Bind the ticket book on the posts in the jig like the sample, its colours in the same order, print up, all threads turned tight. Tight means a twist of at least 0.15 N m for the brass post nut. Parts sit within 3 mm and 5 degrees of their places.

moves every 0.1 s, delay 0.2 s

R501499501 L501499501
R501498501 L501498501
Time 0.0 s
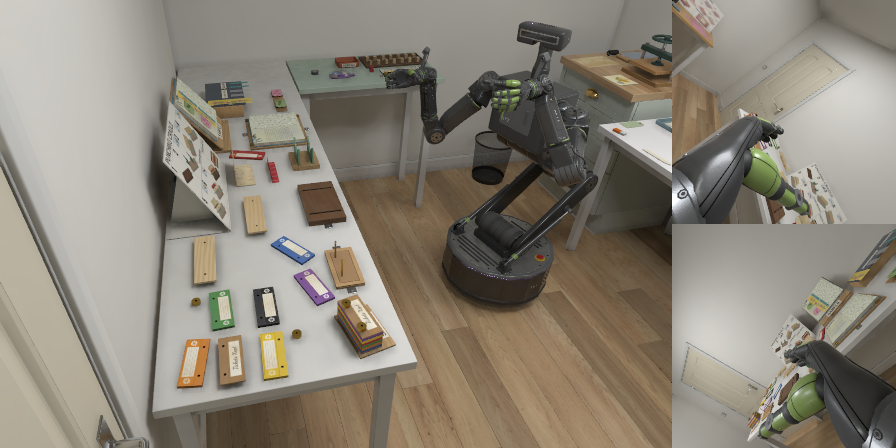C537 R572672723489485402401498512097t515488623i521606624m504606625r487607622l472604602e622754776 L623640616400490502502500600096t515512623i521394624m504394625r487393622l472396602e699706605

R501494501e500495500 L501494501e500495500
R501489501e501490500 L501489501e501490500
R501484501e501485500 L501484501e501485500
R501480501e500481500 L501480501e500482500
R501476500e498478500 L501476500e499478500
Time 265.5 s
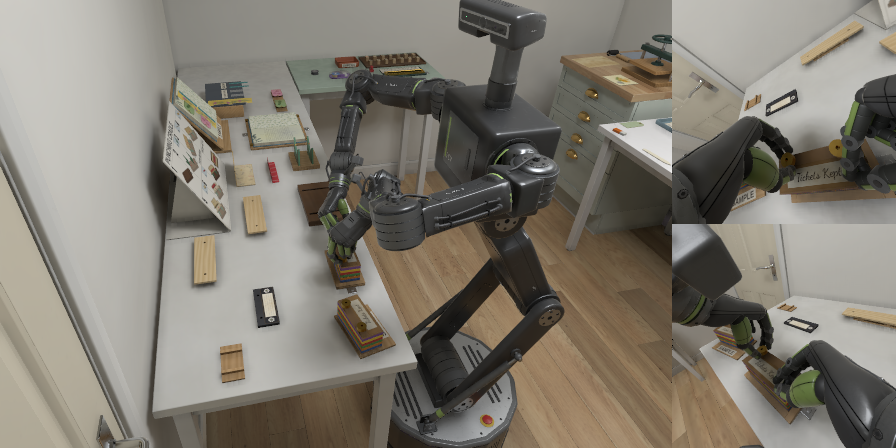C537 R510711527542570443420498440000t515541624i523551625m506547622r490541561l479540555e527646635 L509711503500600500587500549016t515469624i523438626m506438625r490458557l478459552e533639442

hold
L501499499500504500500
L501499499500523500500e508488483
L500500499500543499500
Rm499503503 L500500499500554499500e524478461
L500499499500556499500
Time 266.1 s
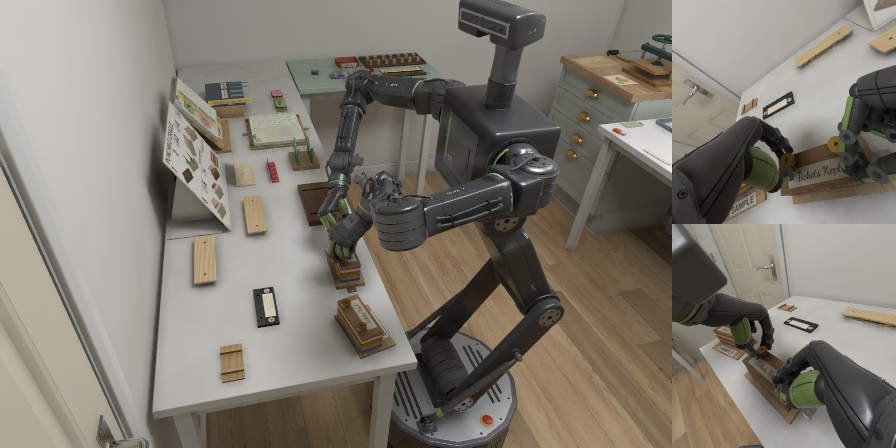C537 R510711527542570443420498440000t516540624i523550625m506547622r490541561l479540555e527647635 L509711503500600500593500536016t515469624i523438626m506438625r490458557l478459552e535637439

L500500500500556499500e523475473
Rm500503503 L500500500500552500500
L500499500500534500500
hold
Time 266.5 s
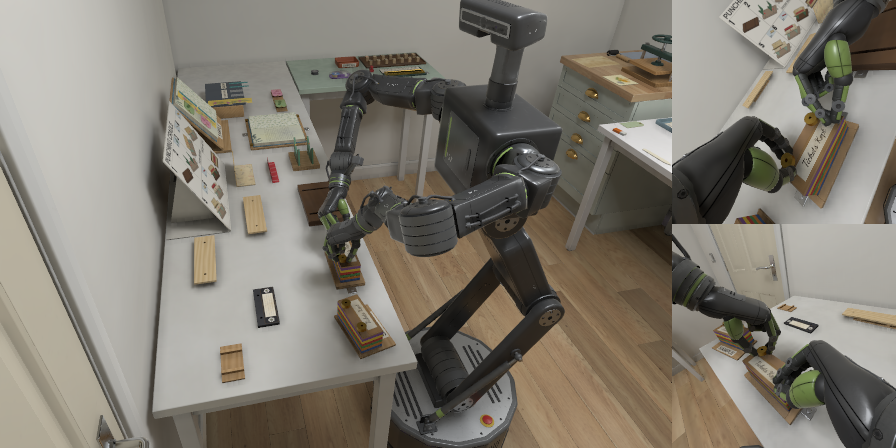C537 R510711526542570443420498440000t516541624i523550625m505546621r490541561l479540555e527647635 L509711503501600499591499458016t515469624i523439626m506439624r490458557l478459552e544627425

hold
L500500500501500500500
hold
Lt499492498i500504499
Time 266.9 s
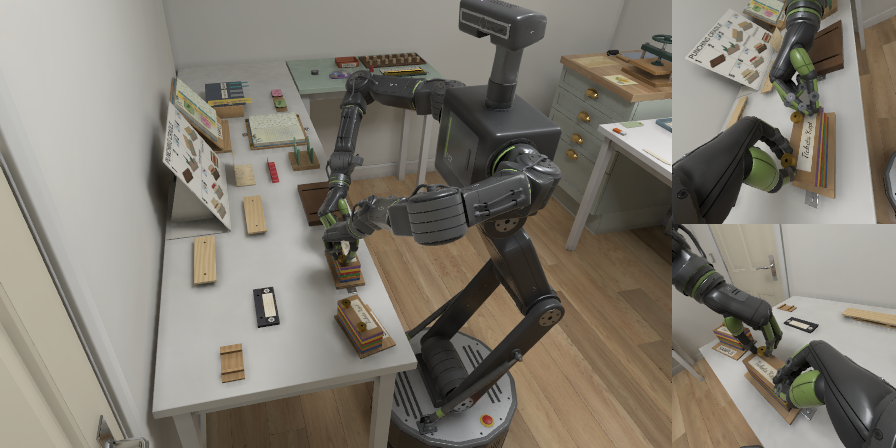C537 R510711526542570442420498440000t516541624i523550625m505547621r490541561l479540555e527647635 L509711502500600499574499433016t515470624i523439626m506439624r490458557l478459552e546622424

hold
hold
Rt501504498 Le502509496
Le505521491
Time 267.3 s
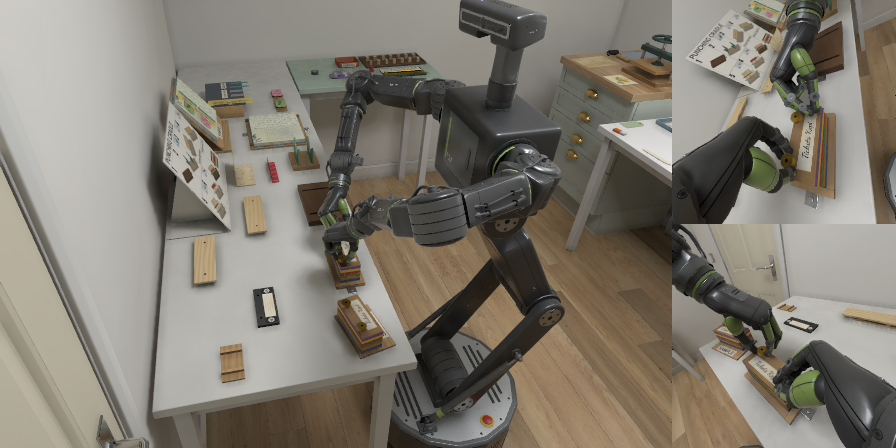C537 R510711526542570443420498440000t516541624i523550625m505547621r490541561l479540555e527647635 L509711502500600500574500433016t515470624i524439626m506439624r490458557l478459552e546622424

Le508528487
Rt500504499 L501500500500501500500e509532488
Re500505498 Le509532489
Le510532491
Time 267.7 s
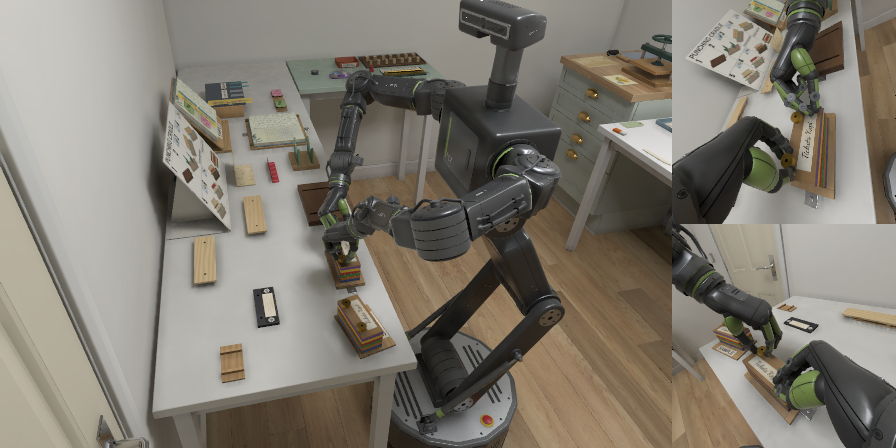C537 R510711526542570443420498440000t516540624i523550625m505546621r490541561l479540555e527647636 L509711502500600500574500433016t515470624i524439626m506439624r490458557l478459552e549633419

Le511533492
Le510531495
L501500499e507521498
Le503509500
